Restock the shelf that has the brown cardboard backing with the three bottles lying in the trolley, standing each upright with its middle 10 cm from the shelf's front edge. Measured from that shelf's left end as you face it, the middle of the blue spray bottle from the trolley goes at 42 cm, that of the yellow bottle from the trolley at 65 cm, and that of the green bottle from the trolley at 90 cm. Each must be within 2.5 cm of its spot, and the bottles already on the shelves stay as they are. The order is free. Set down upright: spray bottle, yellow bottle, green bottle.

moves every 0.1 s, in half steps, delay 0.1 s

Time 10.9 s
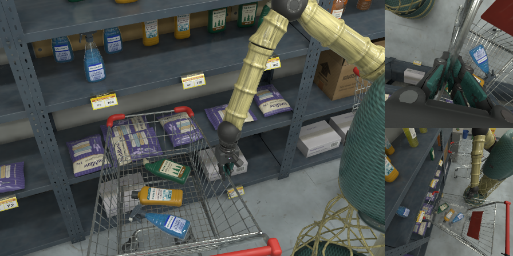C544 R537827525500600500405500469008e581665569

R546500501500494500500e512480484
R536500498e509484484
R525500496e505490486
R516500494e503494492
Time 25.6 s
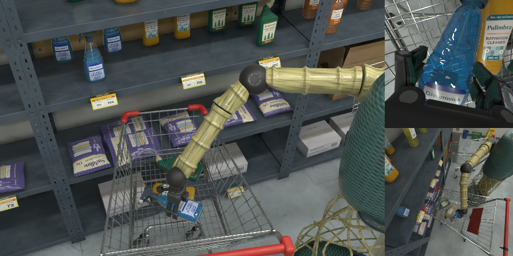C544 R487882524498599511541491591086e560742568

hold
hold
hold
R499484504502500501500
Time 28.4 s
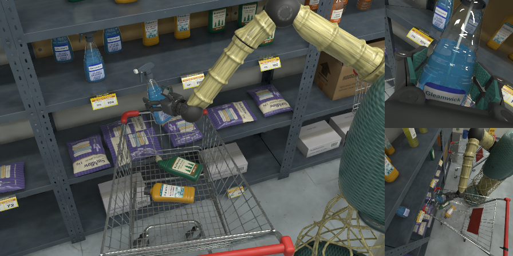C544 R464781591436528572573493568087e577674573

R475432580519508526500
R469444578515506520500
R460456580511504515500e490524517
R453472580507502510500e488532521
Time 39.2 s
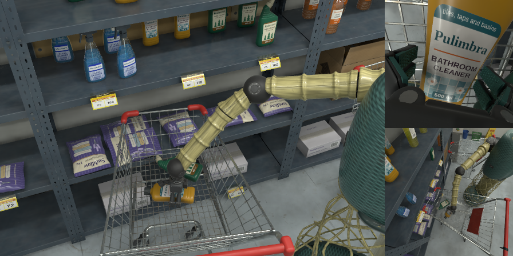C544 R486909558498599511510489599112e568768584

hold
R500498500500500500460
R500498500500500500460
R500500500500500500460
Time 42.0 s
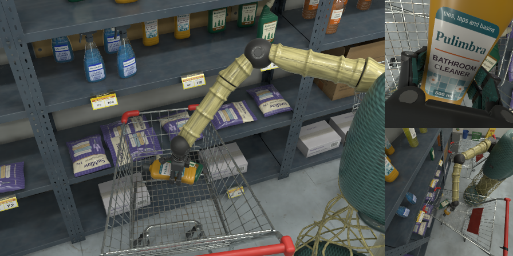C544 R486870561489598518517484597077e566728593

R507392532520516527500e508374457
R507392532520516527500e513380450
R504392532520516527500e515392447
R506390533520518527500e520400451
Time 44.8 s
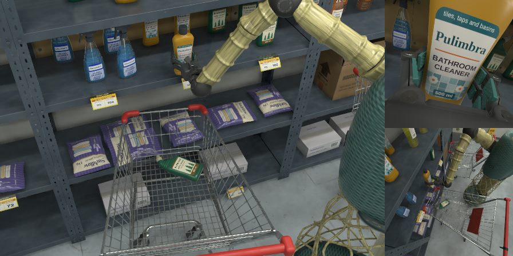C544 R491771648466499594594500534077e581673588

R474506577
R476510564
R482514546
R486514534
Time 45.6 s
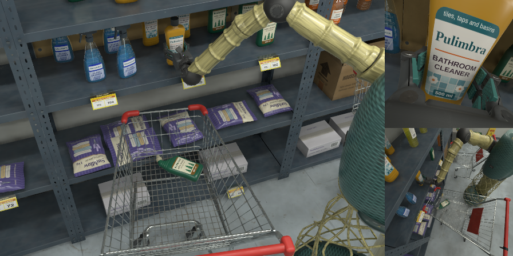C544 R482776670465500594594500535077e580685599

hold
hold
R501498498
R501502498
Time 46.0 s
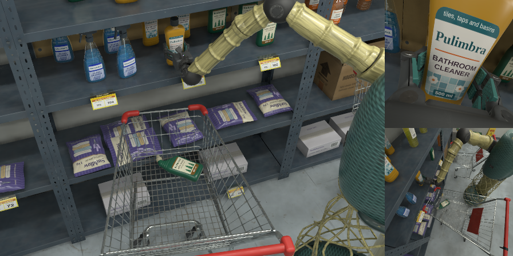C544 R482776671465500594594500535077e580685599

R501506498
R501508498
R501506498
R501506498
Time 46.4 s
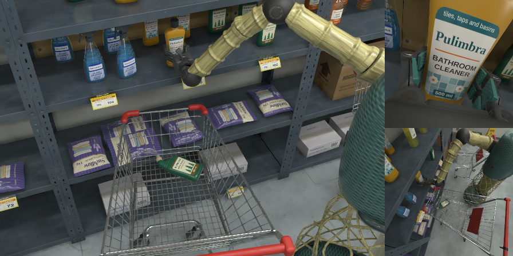C544 R482778671465500594594500535077e579686599

R501508498
R501496498
hold
hold
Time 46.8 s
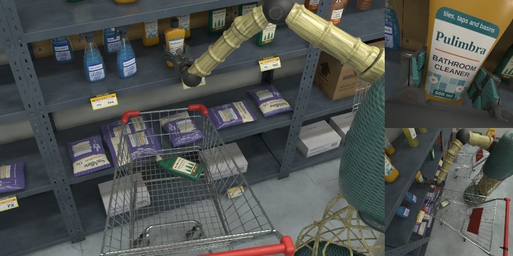C544 R482778670465500594594500535077e579687599

hold
hold
hold
R501498498500500500520
hold
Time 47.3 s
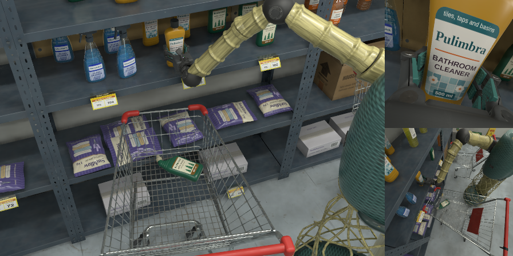C544 R482778670465500594594500535077e579686599

hold
hold
R500500497
R503500490
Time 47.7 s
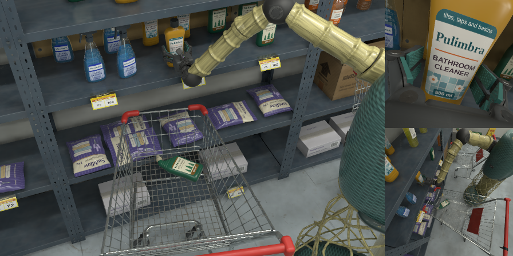C544 R482778670465500594594500535098e579686599

R508498479
R515496462
R521496443
R528494426
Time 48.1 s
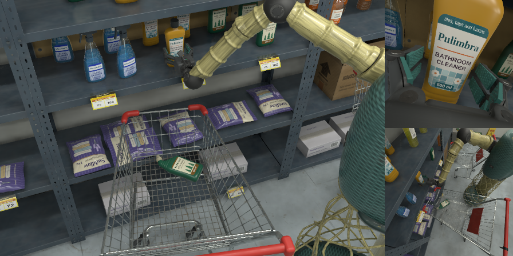C544 R484777664465500594594500535098e579684598

R531492414e500466458
R533490408e499466453
R532494410498500499500e501468457
R526502418495498494500
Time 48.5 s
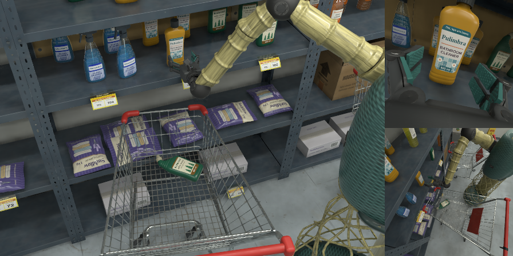C544 R491776646464500593593500536098e580677590

R520514426491496489500
R513526440484494484500
R505538452481490479515
R501544461477488477500
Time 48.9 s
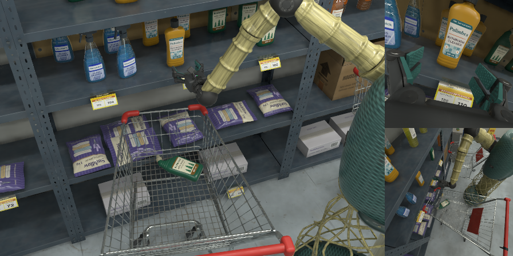C544 R495780631461512591592495540098e581671585

R499548463476488475500
R499548463474488474500
R501548464474488474500e512492521
R499548463476486475500
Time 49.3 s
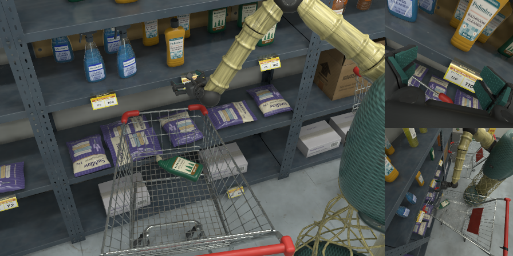C544 R495790623457535584586486550112e584669589

R499548463476486475500
R499548463474488474500
R501548464474488474500
R501548464476486475500
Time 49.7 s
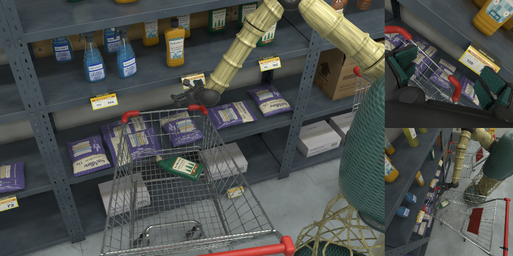C544 R495800615459556572577480560112e586669594

R499546463476486475500
R499546463474486474500
R501548464474488474500
R503554465476488475500
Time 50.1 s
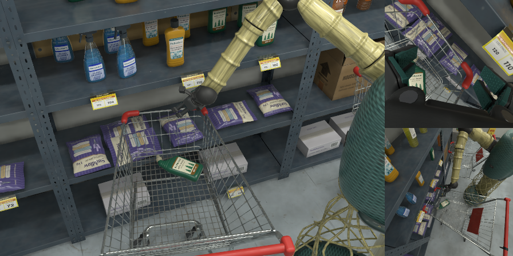C544 R495811607464575556567479571112e587673600

R502560467477488477500
R499572470479488478500
R499582474478490479500
R501596481479490481500
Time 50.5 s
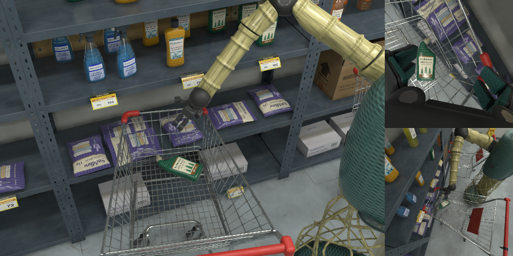C544 R495825600475588540557480580112e585682607

R503602482483490483500
R503608482483492483500
R501608481483492483500
R502608484484490484500
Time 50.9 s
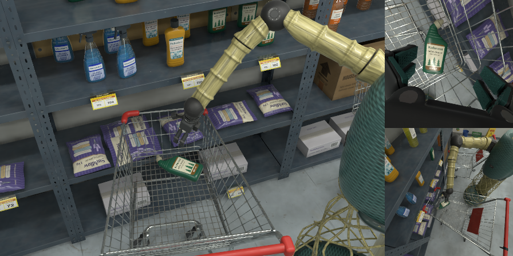C544 R495847596486595526549484586112e581702614

R502604484483490486500
R502592484485492487500
R502576487488494489500
R501552491491496491500
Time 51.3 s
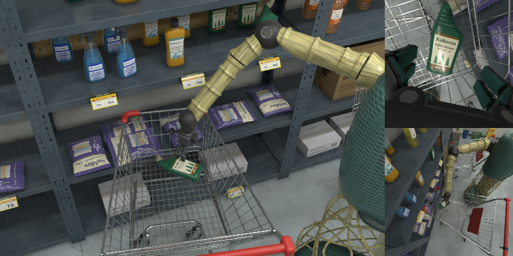C544 R495868593495599515542489590112e578725617

R501530496495498497500
R501512498
R500504500
R500500500500500500500
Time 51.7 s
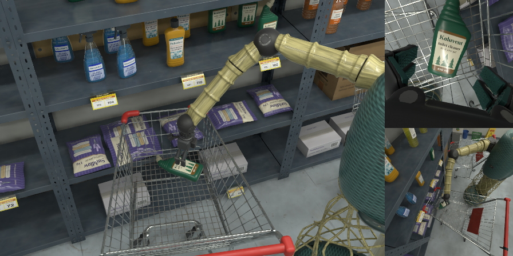C544 R496874592498599511540490591112e578734617

hold
hold
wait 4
R500510500
R500522500
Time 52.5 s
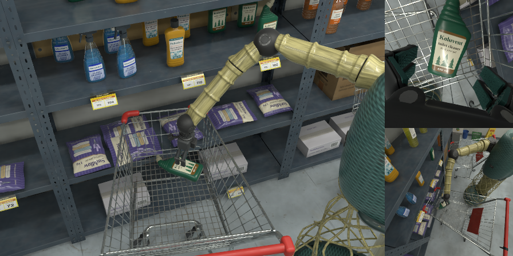C544 R496874592498599511540490591112e578734617

R502542501
R502558501e492542484
R503570502
R502574501500498500500
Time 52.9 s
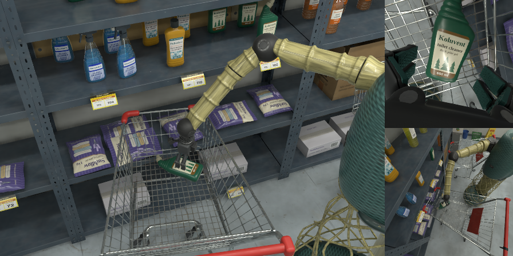C544 R496883592498599511540490591112e577740615

R502570504
R502560504
R499548504
R498536503
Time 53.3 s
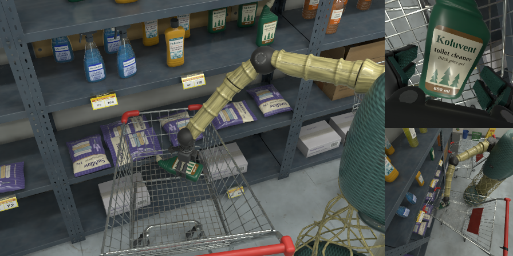C544 R496898593499599511539490591112e576753612

R499526502
R500516500
hold
hold
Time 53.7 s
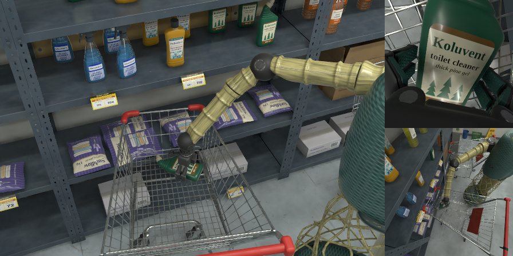C544 R496904594499599511539490591112e577759611

hold
R500500500500500500460
R500500500500500500460
R500500500500500500460
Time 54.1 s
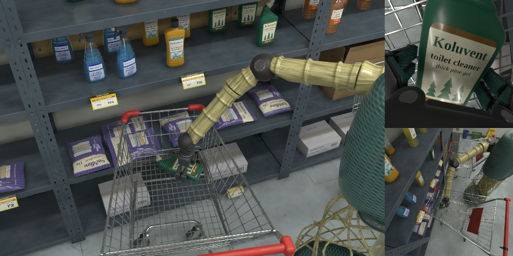C544 R496904594498599511539490591112e576759611

R500500500500500500460
R500498500500500500490
R500488500500500500490
R500476500500500500490
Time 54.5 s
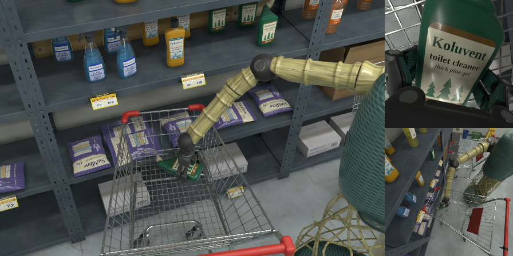C544 R496904594498599511539490591099e577759611

R498452499
R500432497
R498408499
R500402500e503412520
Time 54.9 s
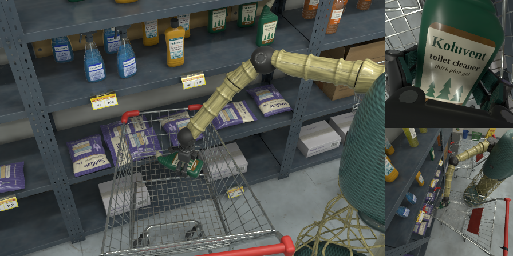C544 R496894593499599511539490592099e577752613

R499408502
R500424500
R500444500
R500464500
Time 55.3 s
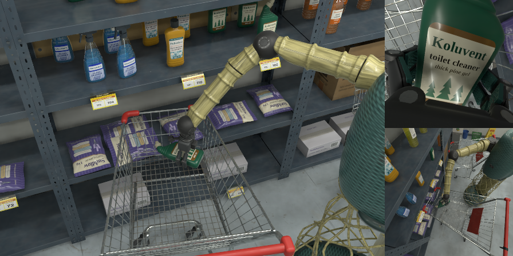C544 R496877594499599511539490592099e578736617

R500478500
hold
hold
hold
R500484500504502505500
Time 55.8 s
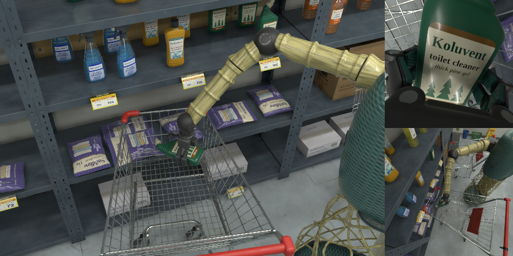C544 R496874594499599511539490592099e578733618

R503470502507506507500
R507444505512508511500
R509426509517510514500
R507406510522514518500
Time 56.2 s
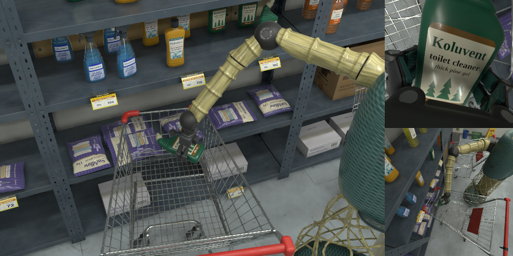C544 R497867595493598517544487589099e578726617

R512396511526516519500
R512390511528516520500
R514390512528516520500
R512390514528516520500
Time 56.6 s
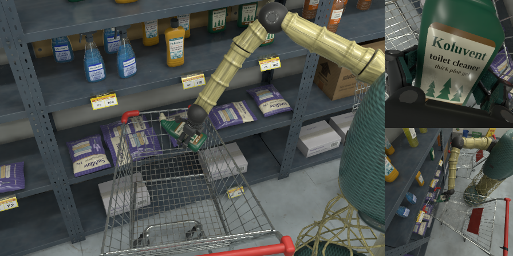C544 R499846598483592536557479580099e578702609

R512390514528516520500e510408438
R514394515528518520500e512416438
R519398518527518521500e513424440
R528406527527518521500
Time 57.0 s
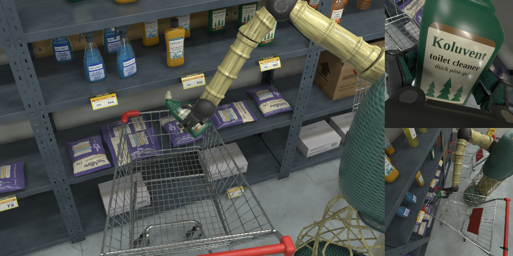C544 R502824601475579556570475567099e581682597

R535418537528518520500
R542430545529516521500
R548436549529516521500
R553440550528518520500
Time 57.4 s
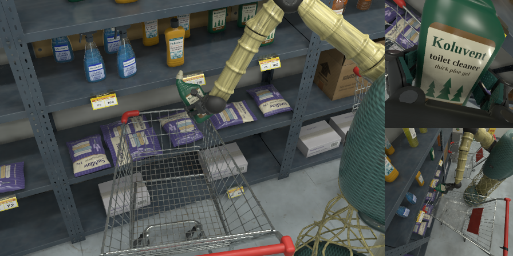C544 R510808610472563573581475553099e584669588

R553440553528520520500
R555442554528518520500e505480469
R553442553528518520500e503480468
R555440551529518521500e501486471
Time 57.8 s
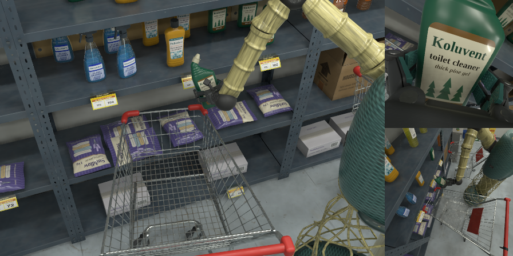C544 R521796621474543586591480537099e586663582

R556440552529518521500e502490477
R555442554528518520500e501492481
R553442553528518520500e500494483
R552442554528518520500
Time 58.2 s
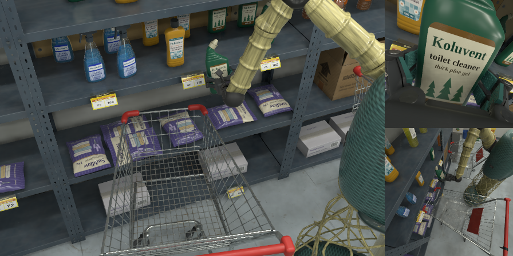C544 R533784633481521596597489522099e587659578

R548446556526518519500
R540456565521514515500
R528468574515510510500
R514480584510506507500e502510531
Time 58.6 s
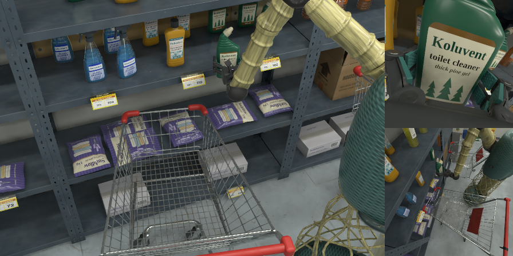C544 R542775646490503599599499510099e588659578

R502488590505504503500e503512537
R496494593
R493496596
R493500596
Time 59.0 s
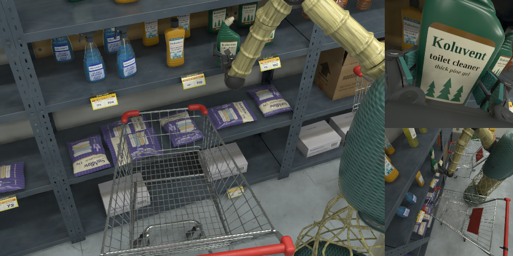C544 R542773666492500600600500508099e589661586

R496502593
R495506580e501524540
R494508567
R496512551
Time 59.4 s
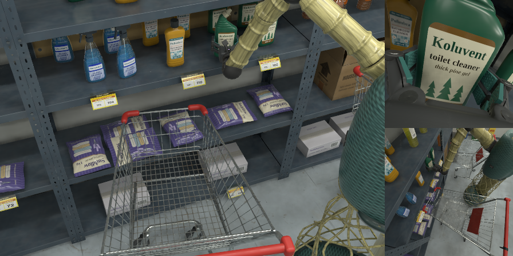C544 R541775685492500600600501508099e590665597

R498514538
R498510523
R498504513
R500500503
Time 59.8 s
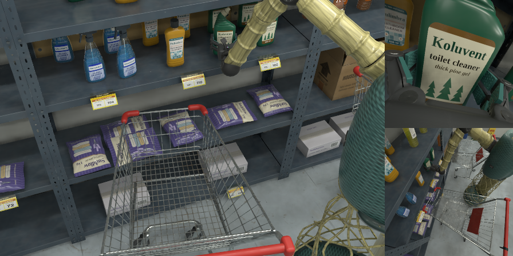C544 R540778693492500600600501508099e590670603

hold
hold
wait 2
R501494496
hold
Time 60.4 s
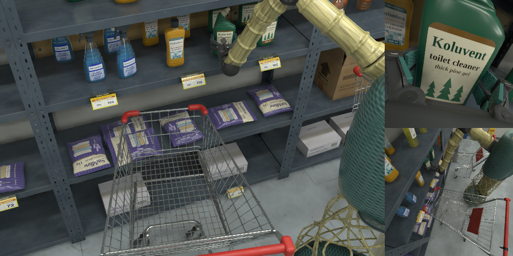C544 R540778693492500600600501508099e590671603

hold
hold
R501496498501500498500
R501498498
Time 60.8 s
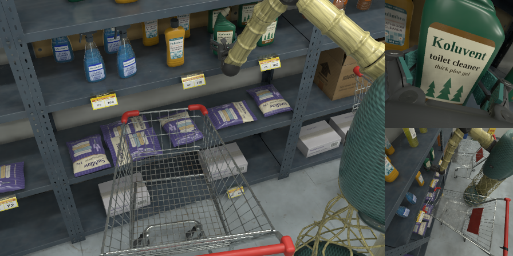C544 R540778693492500600600500508099e590670603

R501500498
R501504498
R501506498
R501508498
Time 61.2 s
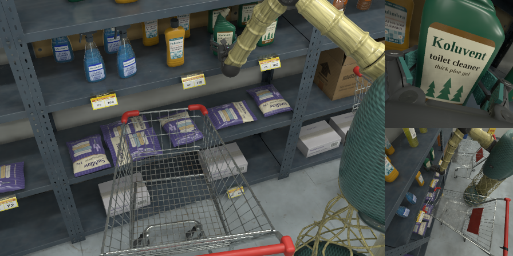C544 R540779693492500600600500508099e589671603

R500508497
R501496498
hold
hold
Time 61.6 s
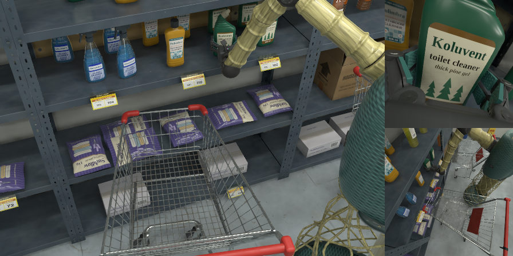C544 R540780693492500600600500508099e589672604

R500496497
hold
hold
R501498498500500500513
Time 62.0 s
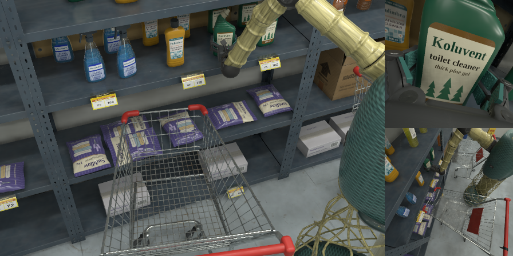C544 R540780693492500600600500508099e589672604

hold
hold
R498500499
R500500497
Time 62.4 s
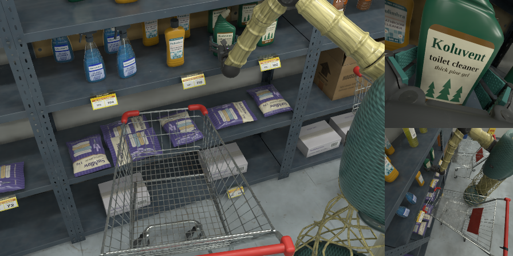C544 R540780693492500600600500508112e589672604

R501500488
R503498475
R504496456
R504494439
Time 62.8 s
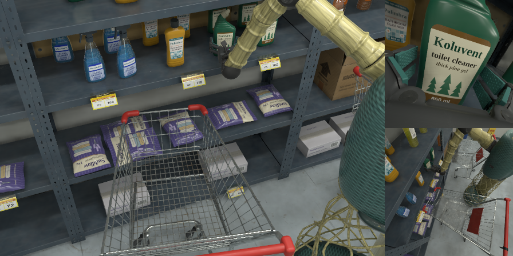C544 R541780689492500600600500508112e589671603

R505492420e491480457
R507492407e490478449
R507490397e494476447
R508490395496500499500e498472447
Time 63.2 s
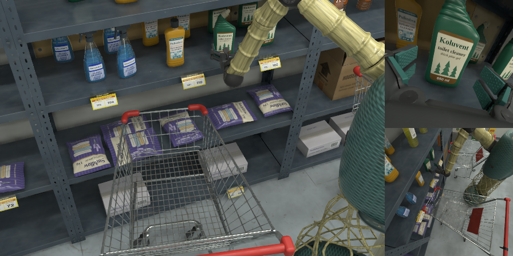C544 R542778671492500600600500508112e588667594

R508496395488500499500
R506500394484500498492
R506506394476500495500
R504510397467498494500
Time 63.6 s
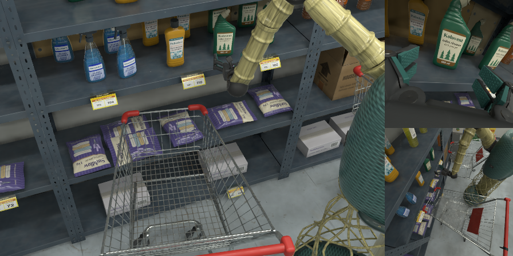C544 R544777649491509599600499509105e589660585

R506514399463496493500
R506516399463496493493e538460505
R506518399463498493500e536466508
R504516397461498492500e537470517
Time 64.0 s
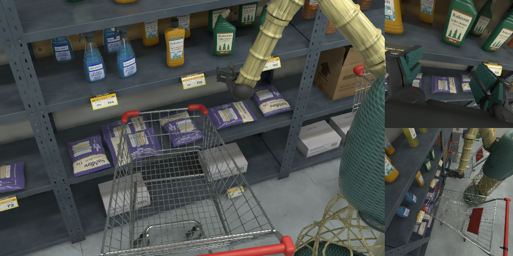C544 R545780627489534593599497512097e597650584

R505516396460496494500
R504516397460496494494
R505518396461496492500
R503516396461496492500
